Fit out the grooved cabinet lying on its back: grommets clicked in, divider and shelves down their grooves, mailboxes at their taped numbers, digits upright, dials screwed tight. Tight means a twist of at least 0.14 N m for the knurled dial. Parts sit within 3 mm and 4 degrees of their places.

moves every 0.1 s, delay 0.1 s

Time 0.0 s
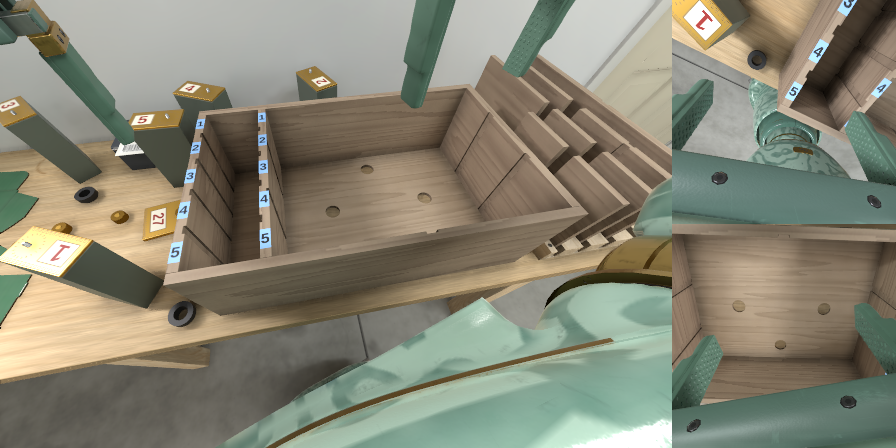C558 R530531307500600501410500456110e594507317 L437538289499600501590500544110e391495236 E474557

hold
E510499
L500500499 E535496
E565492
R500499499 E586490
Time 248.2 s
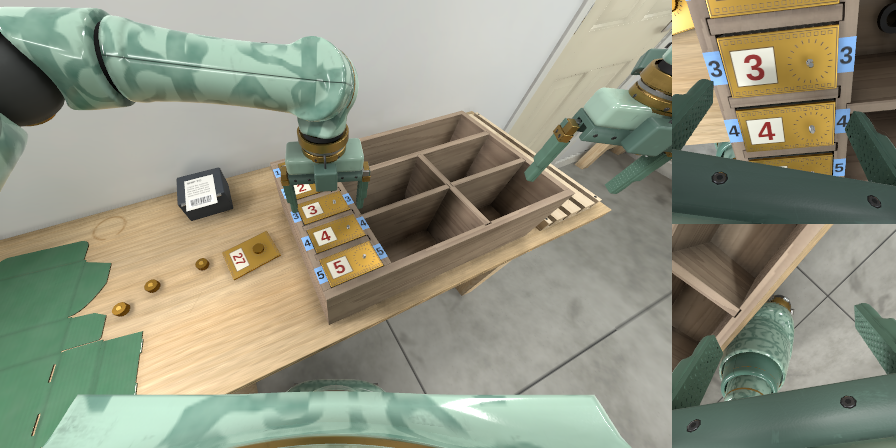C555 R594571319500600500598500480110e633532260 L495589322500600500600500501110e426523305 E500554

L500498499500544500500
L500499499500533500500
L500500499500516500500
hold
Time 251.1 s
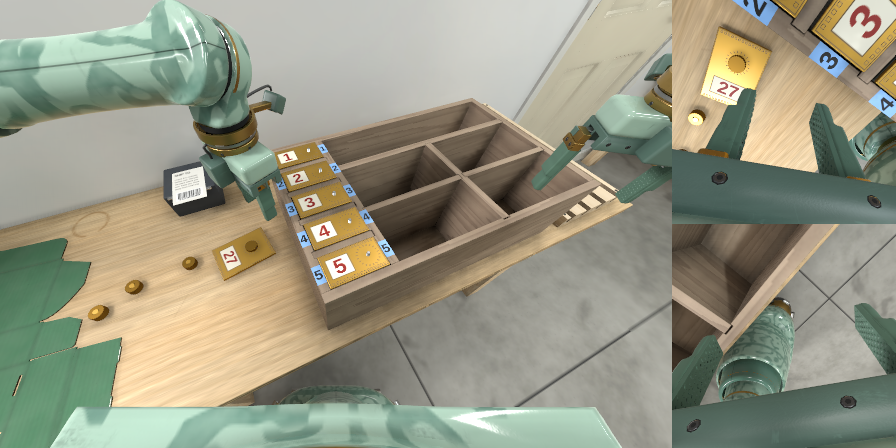C555 R594570314500600500598500480110e634536257 L465582314500600500571500430046e398529294 E500554

L453522496500508500500
L452523496500508501500
L452523496500509501500
L453522496500509501500
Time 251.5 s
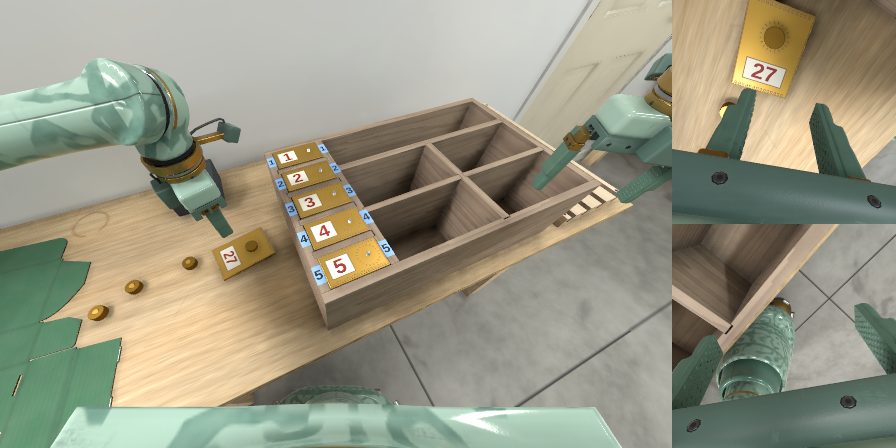C555 R594570314500600500598500480110e634536257 L444592312501600500562500421046e382538281 E500554

L453522496500508501500
L454521496500508500500
L459519496500507500500
L467515497500506501500
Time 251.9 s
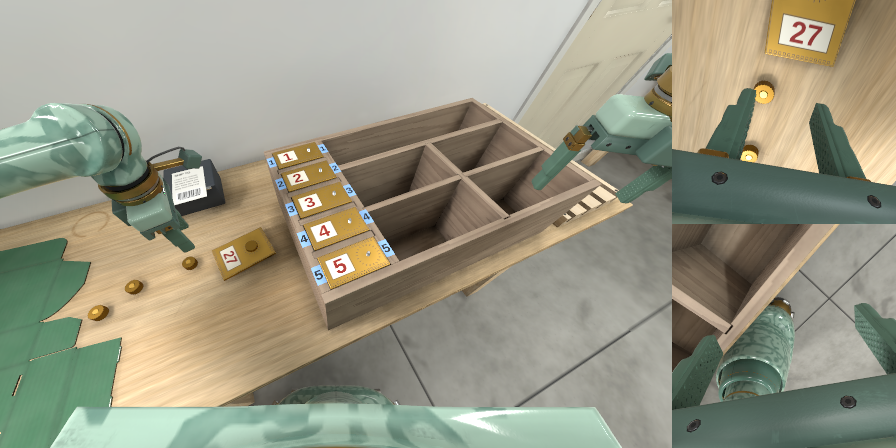C555 R594570314500600500598500480110e634536257 L424601310501600500551499414046e371544265 E500554

L477510498500504501500
L488505499
hold
hold
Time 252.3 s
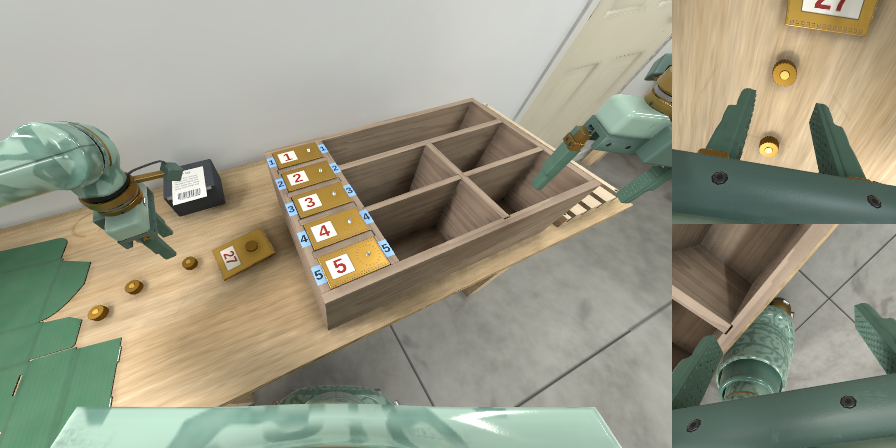C555 R594570314500600500598500480110e634536257 L416605310500600499547499412046e368545257 E500554

hold
hold
L500512499
L500525499
L500531498
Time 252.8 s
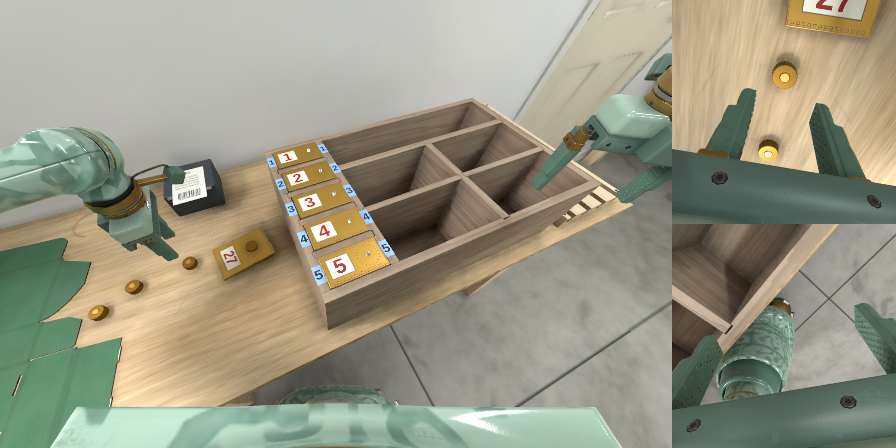C555 R594570314500600500598500480110e634536257 L416609310500600499547499412046e368545257 E500554

L501530498
L500526499
L500521499501500500500
L500517499
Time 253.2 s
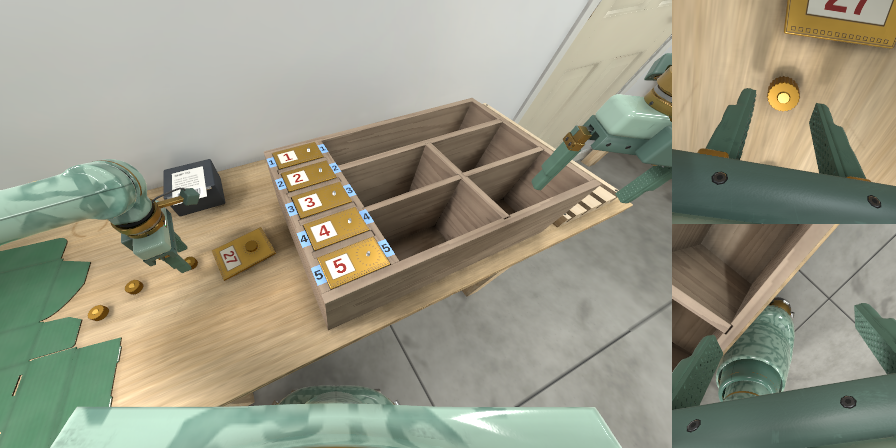C555 R594570314500600500598500480110e634536257 L416622309500600499547500412046e369551258 E500554

L500515499
L500509500
hold
hold
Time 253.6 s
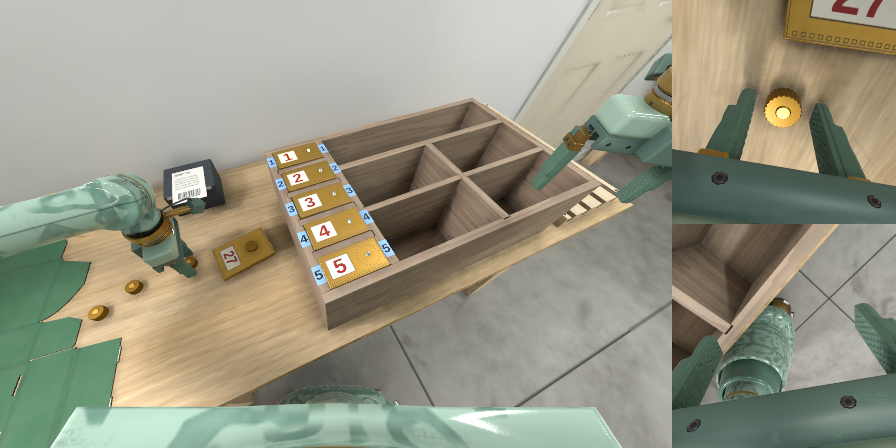C555 R594570314500600500598500480110e634536257 L416626309500600500547500412046e369552258 E500554

hold
L500499499500500500460
L500500499500500500460
L500500500500500500460
L500500500500500500490
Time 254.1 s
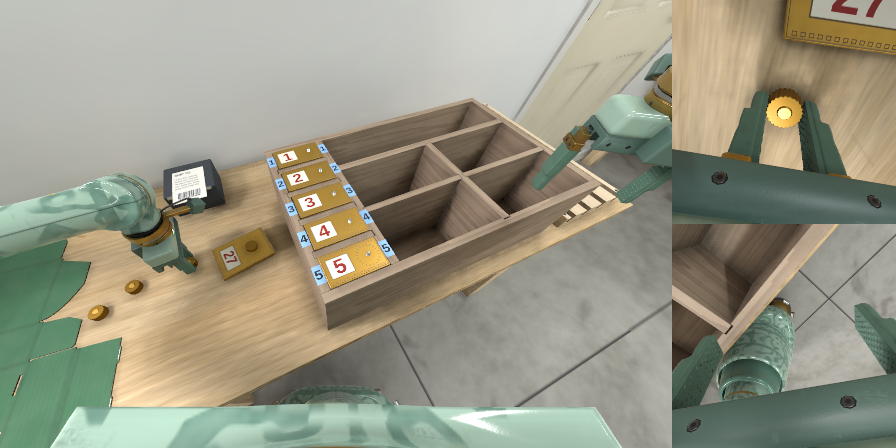C555 R594570314500600500598500480110e634536257 L416626309500600500547500412027e369552258 E500554

L500491500500500500490
L502474501500500500490
L506460504
L512454508
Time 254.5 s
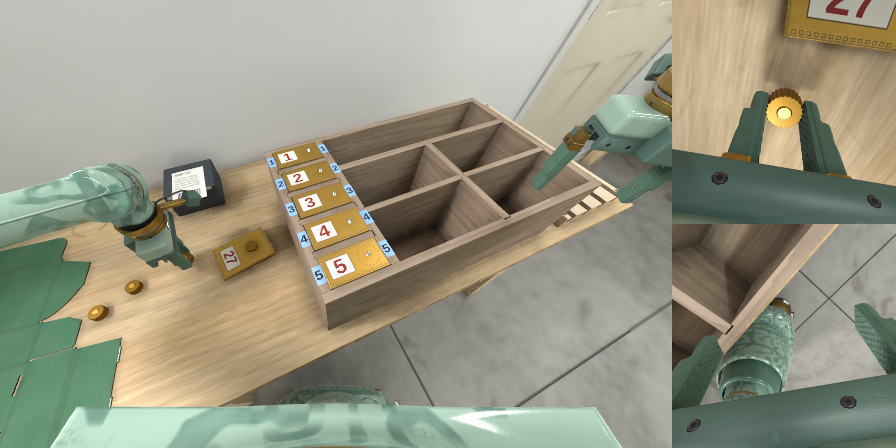C555 R594570314500600500598500480110e634536257 L417616310500600500547500412027e369549258 E500554

L517455511500497500500
L520462513499490500500
L522471514499478500500
L522477515500466500500
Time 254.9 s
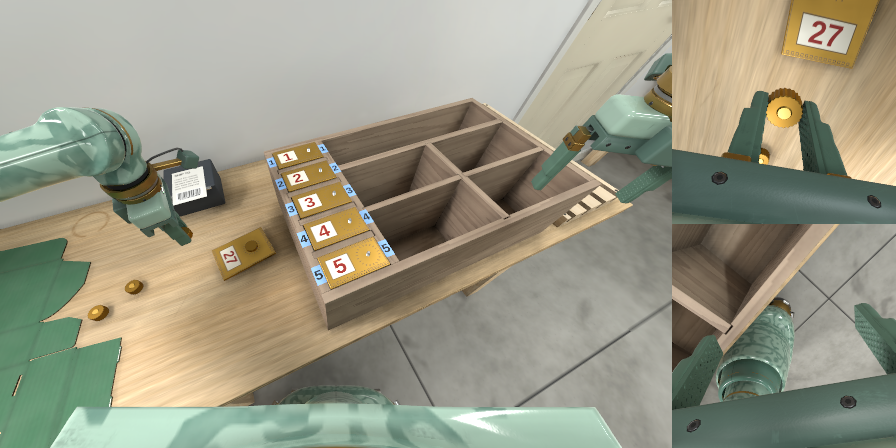C555 R594570314500600500598500480110e634536257 L424602315500600500557500418027e371546264 E500554

L525479517500459500500
L532479521500457500500
L537478525500458500500
L539478527500458500500
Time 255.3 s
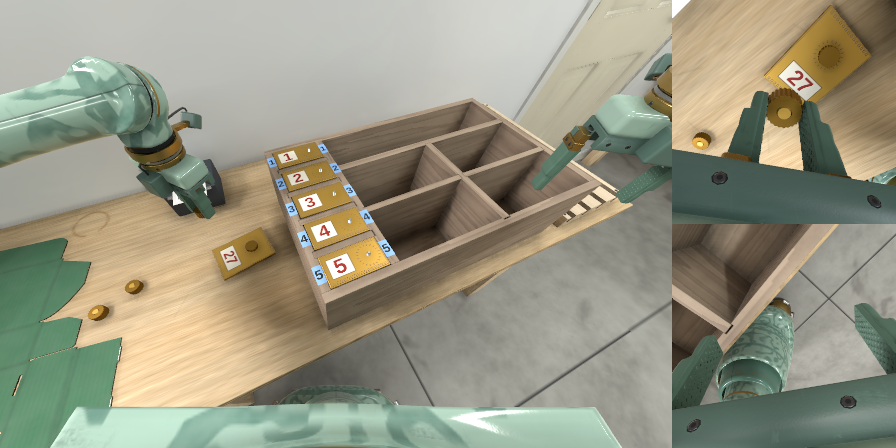C555 R594570314500600500598500480110e634536257 L436593323499600499593500464027e379540277 E500554

L540477527500458499500
L541477526501458499500
L541477526501458500500
L540478527500459500500
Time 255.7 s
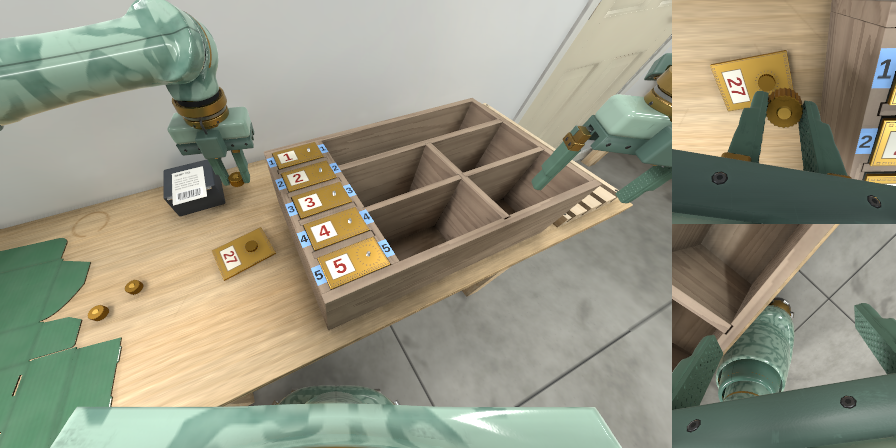C555 R594570314500600500598500480110e634536257 L453583335500600500597500525027e394530291 E500554

L540477528500459500500
L540478527501459500500
L539479525501458500500
L536481523501458500500
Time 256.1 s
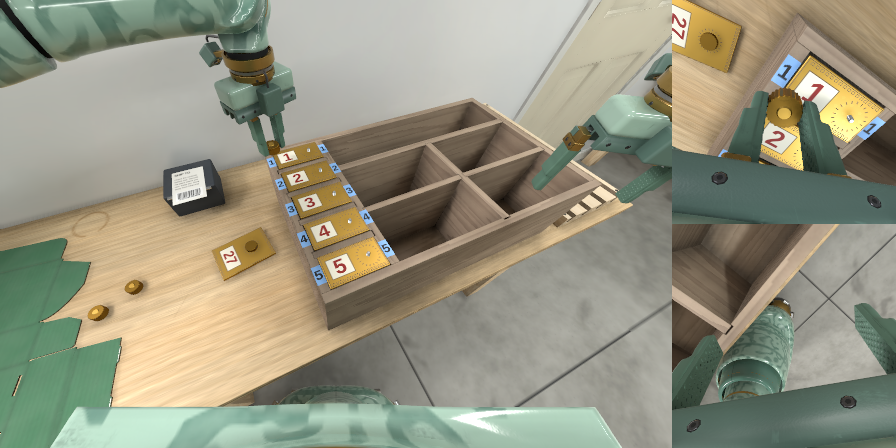C555 R594570314500600500598500480110e634536257 L470574347500600499565501576027e414520299 E500554

L531489521501464499500
L525503517501475499500
L516515511500486500500
L507522505500495500500
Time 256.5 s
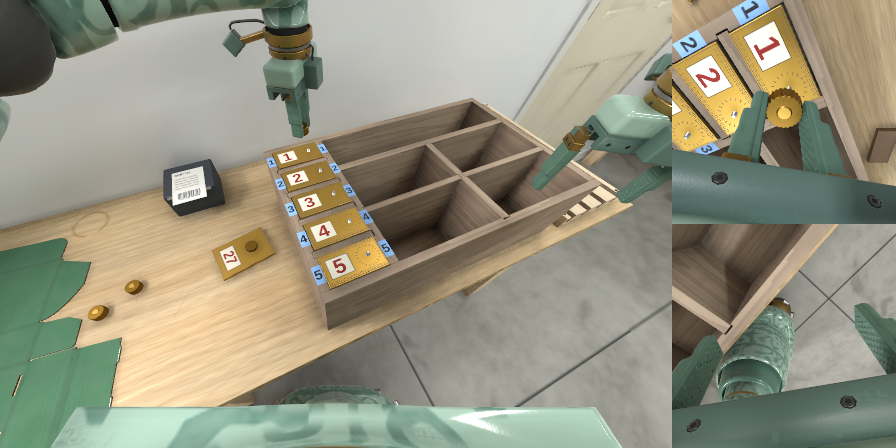C555 R594570314500600500598500480110e634536257 L483571356500600500523500597027e433515303 E500554

L501519501
L499509500
hold
hold
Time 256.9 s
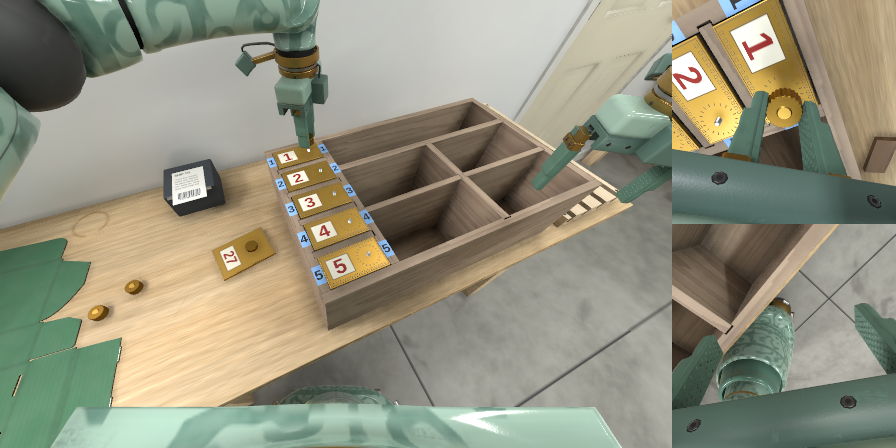C555 R594570314500600500598500480110e634536257 L484577357500600500521500598027e435519304 E500554

hold
L501502499500485500500
L501505498500471500500
L502506498500471501500e510482495
Re500500500 L501505498500478500500e517472492
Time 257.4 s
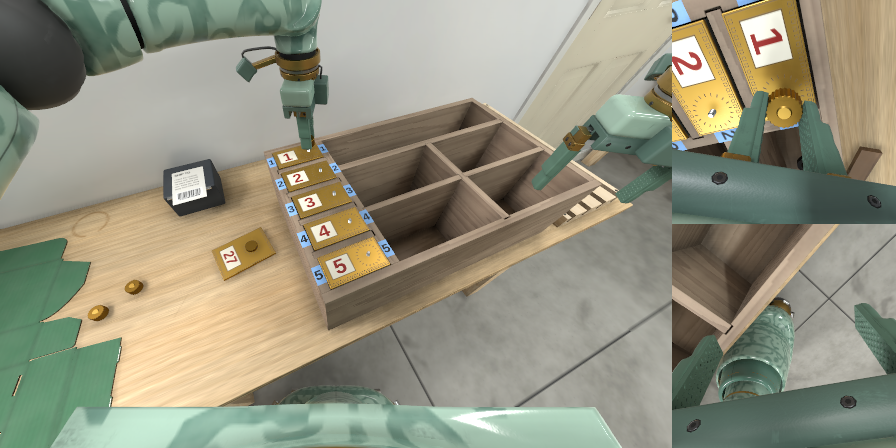C555 R594570314500600500598500480110e634536257 L484579356500600500500500600027e435518304 E500554

L500503500501487500500e512481494
L499503500
L499504499
L500504499500504500500
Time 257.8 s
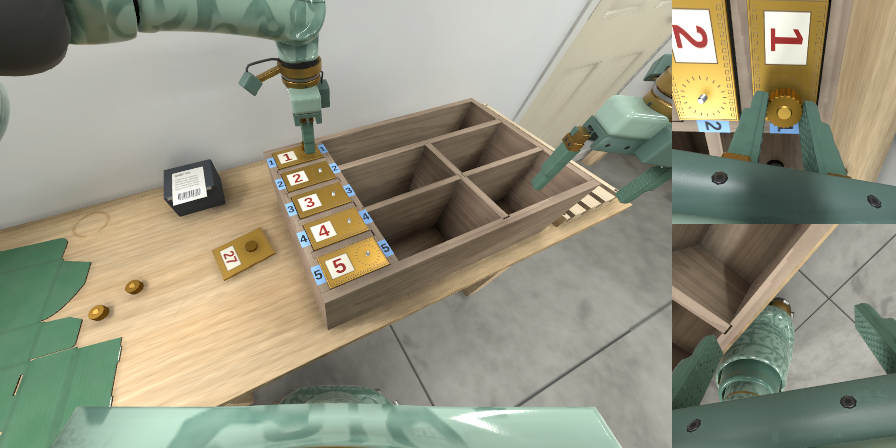C555 R594571314500600500598500480110e634536257 L484581356500600500479500598027e440511302 E500554

L500502499500522500500
L500501499500542500500
L500501499500551500500
L500501499500552500500e495511504
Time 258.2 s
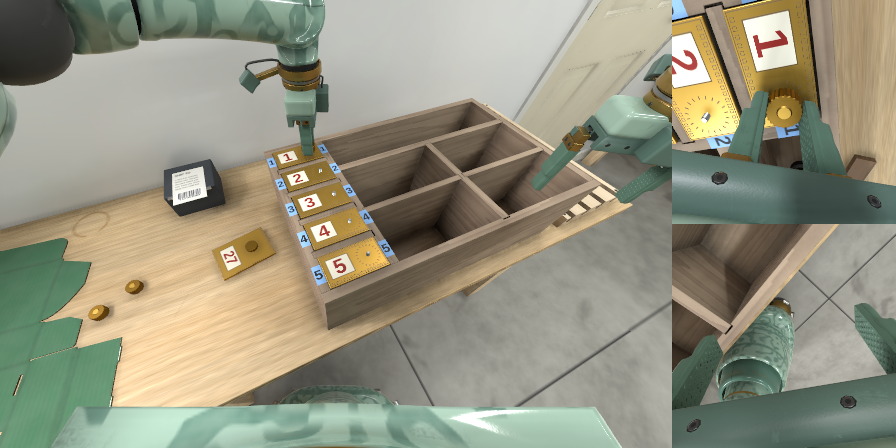C555 R594571314500600500598500480110e634536257 L484582356499600500510500600027e438514303 E500554

L500501499500553500500
L500501499500553499500
L500501500500553499500
L500501500500553499500
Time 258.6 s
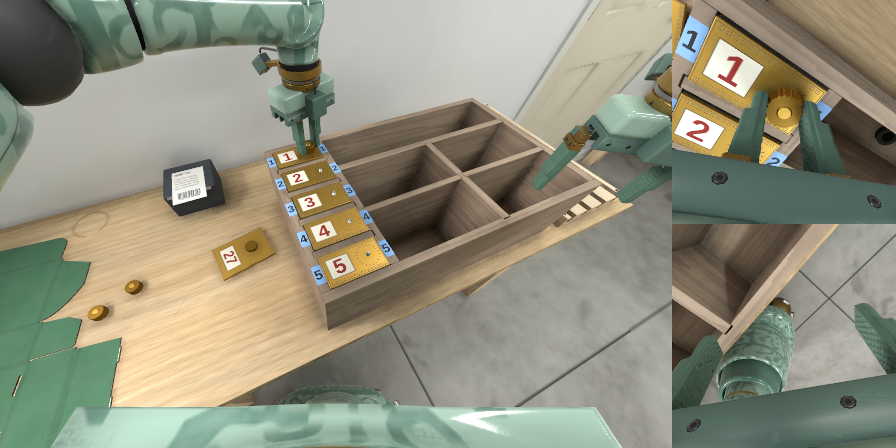C555 R594570314500600500598500480110e634536257 L484582356499600500577500564027e436518304 E500554

L500501500500553500500
L500501500500553500500
L500501499500553499500e497511502
L500501499500554499500
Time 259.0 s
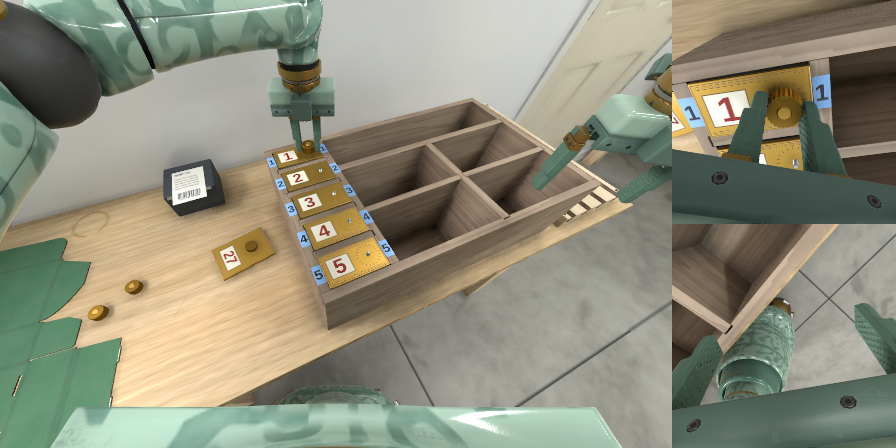C555 R594570314500600500598500480110e634536257 L484582356499600500600501492027e434524305 E500554

L500501499500554500500
L501501499500553500500
L501501499499554499500
L501501499500554499500
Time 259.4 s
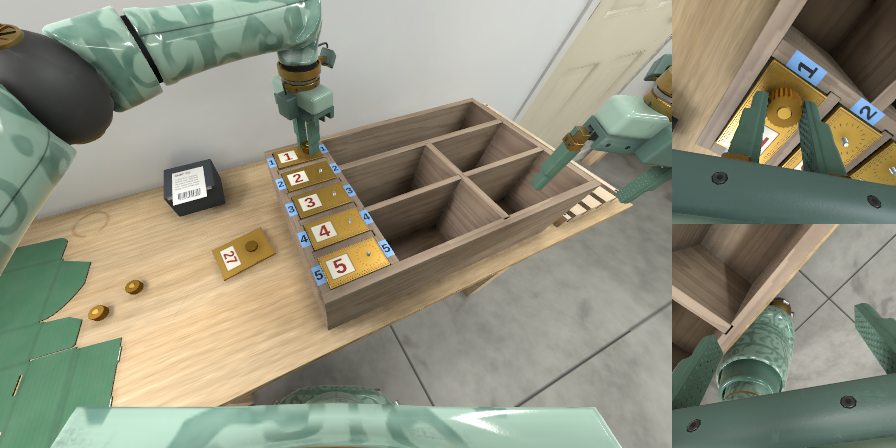C555 R594571314500600500598500480110e634536257 L484582356499600500565501424027e433529306 E500554

L501501499500553499500
L501501499500553500500
L501501499500553500500
L501501499500554499500
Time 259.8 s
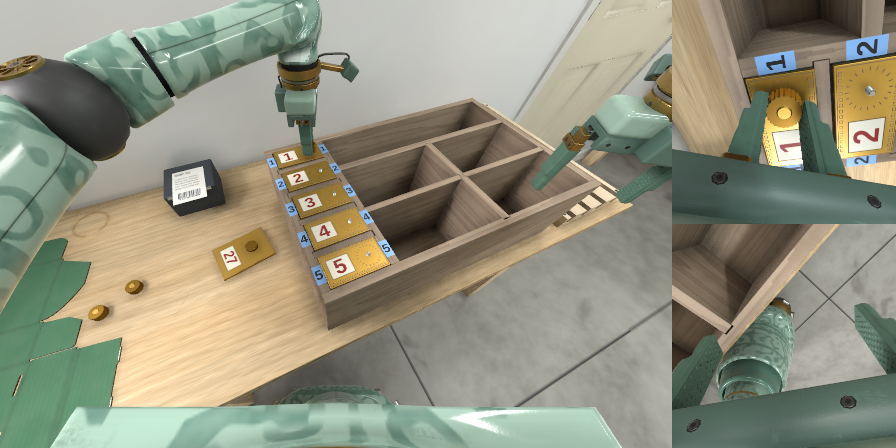C555 R594570314500600500598500480110e634536257 L484582356499600500483500402027e434536306 E500554

L501502498500554499500
L501502498500553500500
L501502498500553500500
L501502498500553499500
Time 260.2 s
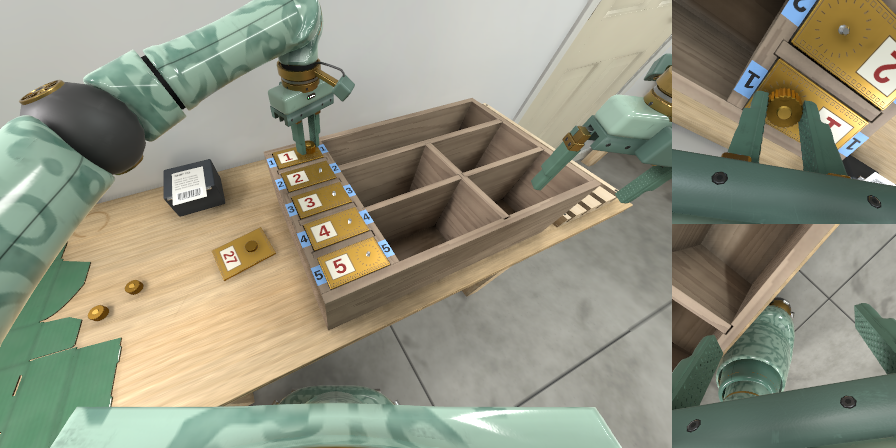C555 R594570314500600500598500480110e634536257 L484582357499600500418499443027e435541306 E500554

L501502498499553499500
L501502497499554499500
L501502497500554499500
L501502497500554499500
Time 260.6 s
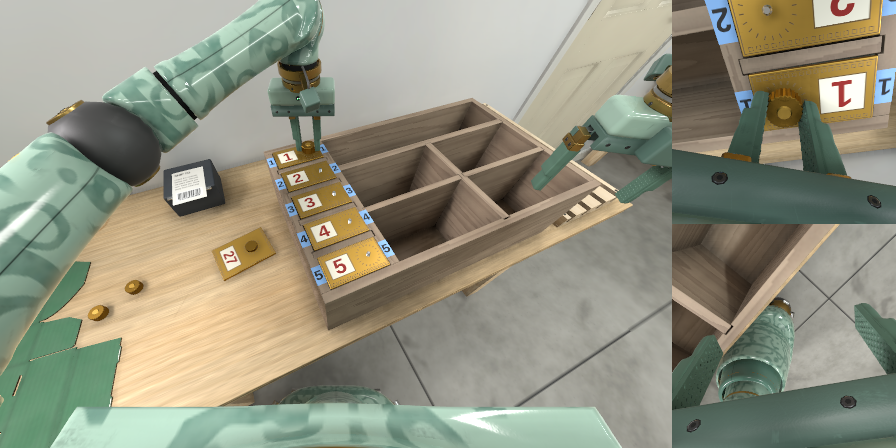C555 R594571314500600500598500480110e634536257 L484582357499600500400499507027e436545306 E500554

L500502497499553499500
L500502497499553499500
L500502497499553499500e502506499
L500502497499554499500
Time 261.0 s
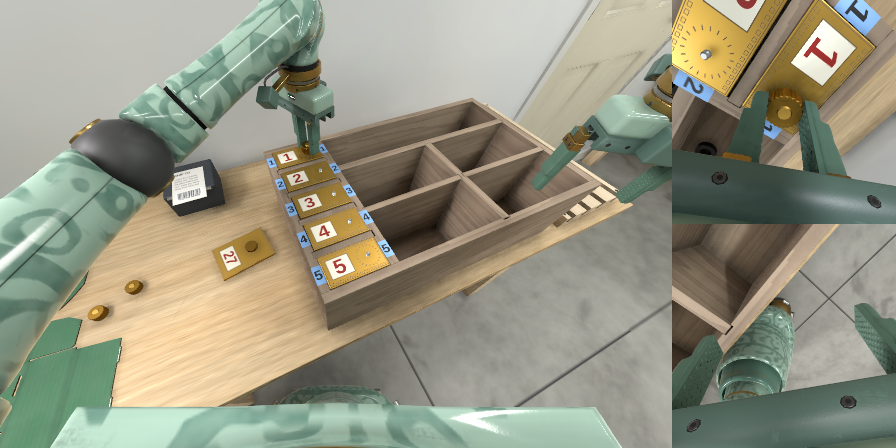C555 R594571314500600500598500480110e634536257 L484582356499600501434499575027e438549305 E500554

L500502498499553499500
L500502498499550500500
L500502498499531500500
hold
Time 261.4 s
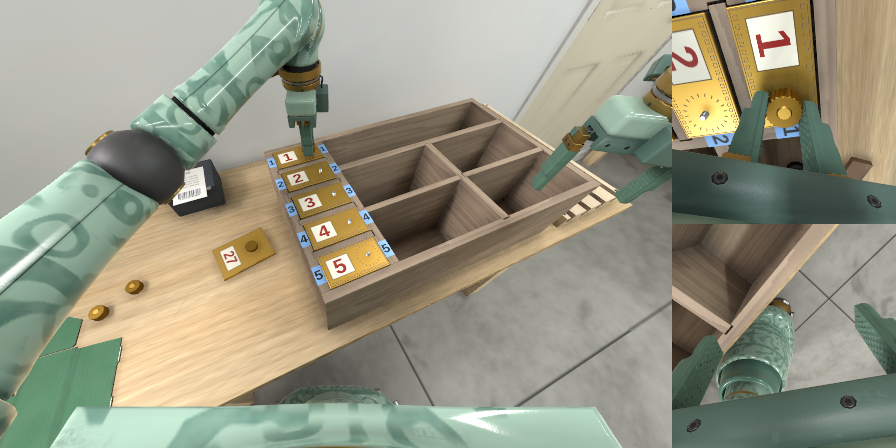C555 R594571314500600500598500480110e634536257 L484582357499600501505499600027e440552305 E500554

hold
L500502498499501500500
hold
L500502498499501500510
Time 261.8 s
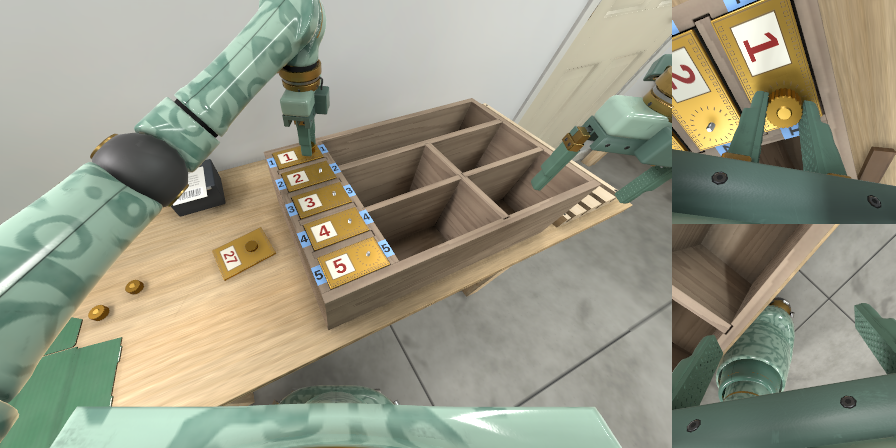C555 R594571314500600500598500480110e634536257 L484582357499600501515499599027e441553305 E500554

hold
L499501499500500500500
hold
L499499499500496500500
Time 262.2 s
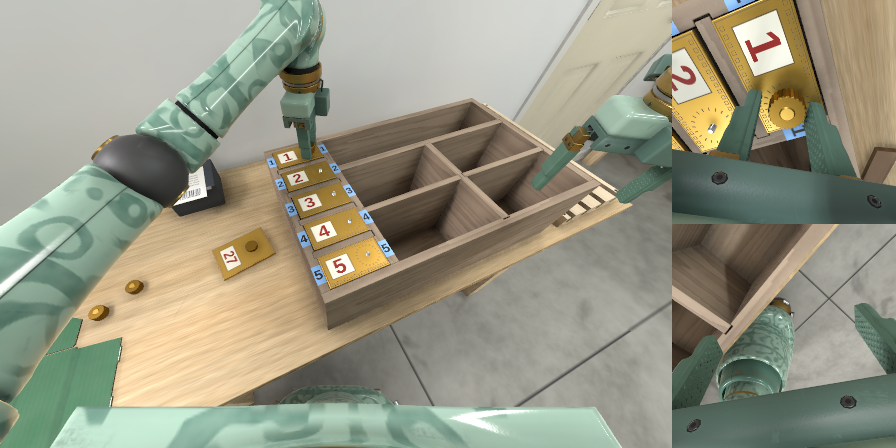C555 R594571314500600500598500480110e634536257 L484583356499600500516500599037e441553305 E500554

L500499499500478500500
L500499500500459500500
L499499500500449500500
L499499500500447500500
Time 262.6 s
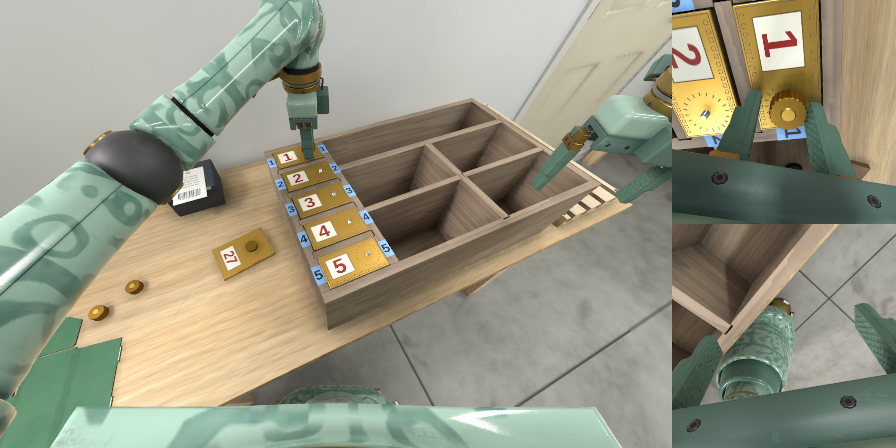C555 R594571314500600500598500480110e634536257 L484583356500600500484500599037e439551305 E500554

L500500500499447500500
L500499500499448500500
L500499499500447501500
L500499499500448501500
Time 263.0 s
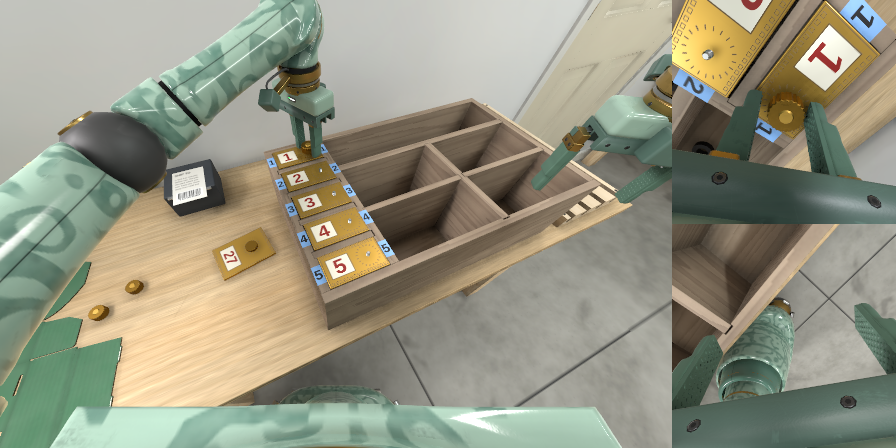C555 R594571314500600500598500480110e634536257 L484583356500600500419500558037e436546306 E500554

L500499499500448500500
L500499500500447500500
L500499500500447500500
L500499500500447500500
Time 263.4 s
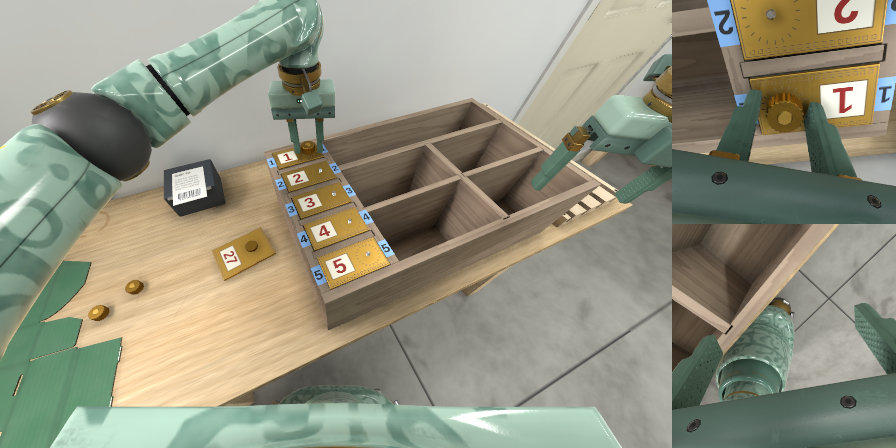C555 R594571314500600500598500480110e634536257 L484583356500600500401500484037e435541306 E500554

L500500499500447501500
L500499499500448501500
L500499500500448500500
L499499500500447500500
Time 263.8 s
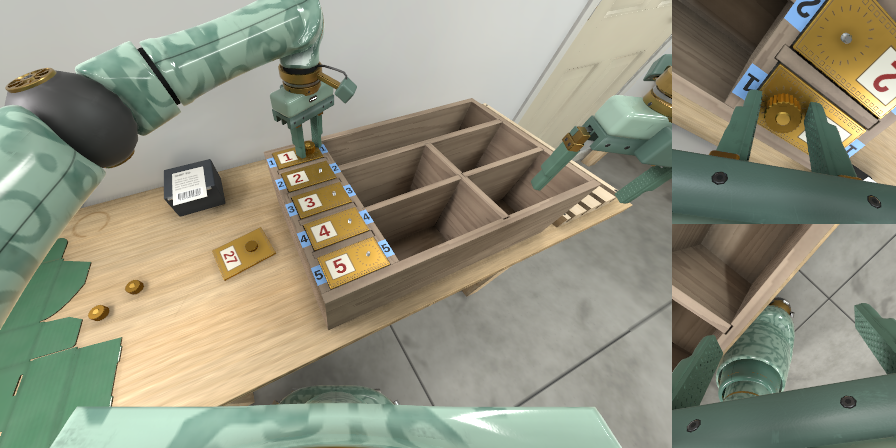C555 R594571314500600500598500480110e634536257 L484583356499600500442500419037e434536306 E500554

L499499500500448500500
L500499499500447500500
L500499499499447500500
L500499500499447500500
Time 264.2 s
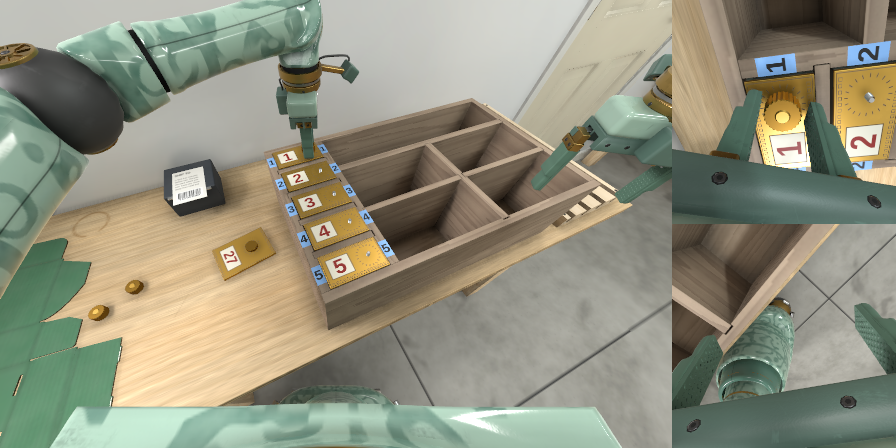C555 R594571314500600500598500480110e634536257 L484583356499600500526500404037e434530306 E500554

L500499500500448500500
L500499499500448500500
L500500499500447500500
L500499499500448500500e503485498
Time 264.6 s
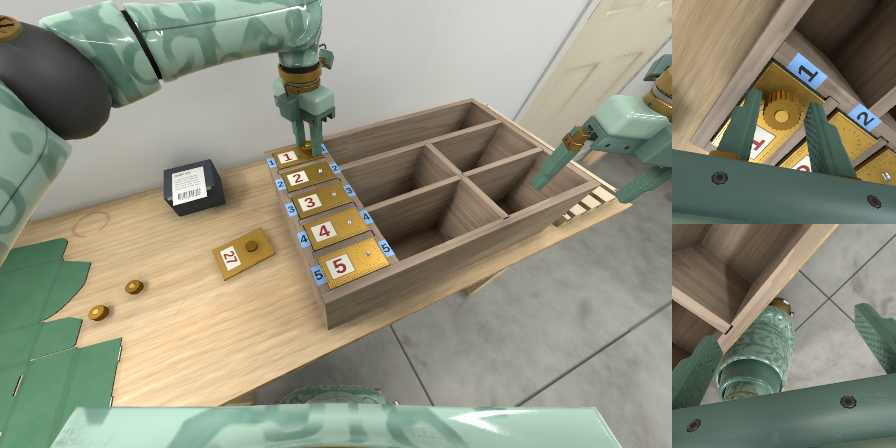C555 R594571314500600500598500480110e634536257 L484583356500600500582500442037e434527305 E500554

L500499500500447500500
L500499500500447500500
L500500499500447500500
L500499499500447500500
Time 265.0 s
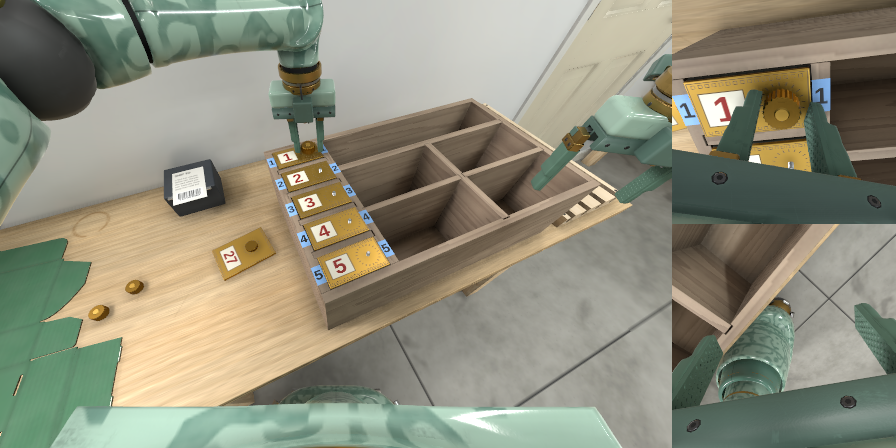C555 R594571314500600500598500480110e634536257 L484583356500600500599500517037e435521304 E500554

L500499499500448500500
L500499500500448500500e501497499
L500499500500448500500
L499500500500448500500
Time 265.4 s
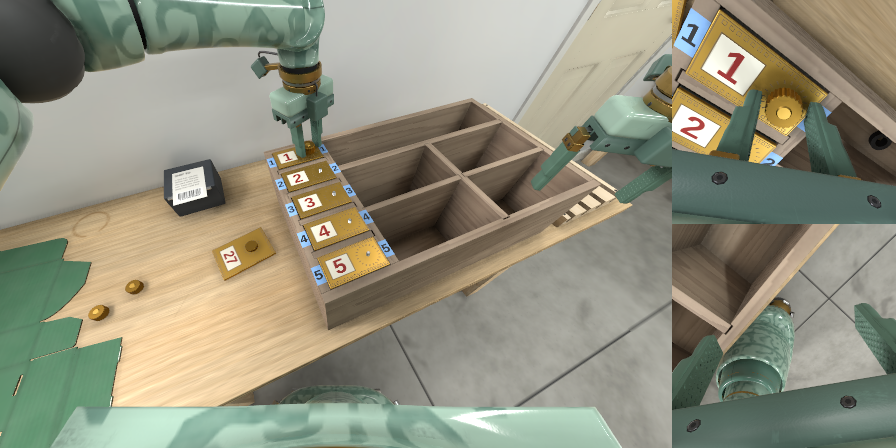C555 R594571314500600500598500480110e634536257 L484583356500600500558500581037e437517304 E500554

L500499499500453500500
L500499499500459500500
Re500500500 L500499500500467500500e512484495
L500499500500482500500
